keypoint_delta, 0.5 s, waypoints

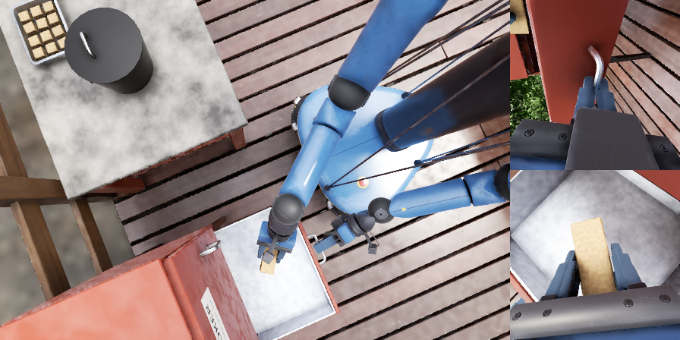R 42 952 -174, -16 77 -62, -97 0 25, 44. L 203 1043 -166, -71 46 -53, 43 88 19, 8. Camera 1030, 0 100 7, 100 0 0

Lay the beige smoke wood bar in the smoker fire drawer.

R499573490490499502508499497 L500500500498494498504507501
